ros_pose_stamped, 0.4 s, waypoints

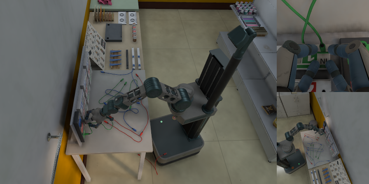R 788 -14 901, 64 -22 -73, 72 50 48, 30, tips 0 -28 158, 27 0 158, 0 21 156, -23 0 157. Base. Camera 750 764 2189, -23 -57 -79, -94 33 4
pose: {position: {x: 0.7877, y: -0.0137, z: 0.9009}, orientation: {x: 0.496, y: 0.788, z: 0.082, w: 0.356}}
gripper: {position: 0.0299}
thumb: {thumb_x: 0.0000, thumb_y: -0.0276, thumb_z: 0.1582}
index: {index_x: 0.0273, index_y: 0.0000, index_z: 0.1578}
middle: {middle_x: 0.0000, middle_y: 0.0213, middle_z: 0.1565}
ring: {ring_x: -0.0230, ring_y: 0.0000, ring_z: 0.1568}
base: {forward: 0.0000, left: 0.0000, turn_left: 0.000}

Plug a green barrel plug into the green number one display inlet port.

pose: {position: {x: 0.7528, y: -0.0036, z: 0.9264}, orientation: {x: 0.482, y: 0.812, z: 0.082, w: 0.318}}
gripper: {position: 0.0266}
thumb: {thumb_x: 0.0000, thumb_y: -0.0214, thumb_z: 0.1557}
index: {index_x: 0.0192, index_y: 0.0000, index_z: 0.1547}
middle: {middle_x: 0.0000, middle_y: 0.0179, middle_z: 0.1547}
ring: {ring_x: -0.0169, ring_y: 0.0000, ring_z: 0.1545}
base: {forward: -0.0001, left: 0.0000, turn_left: 0.001}
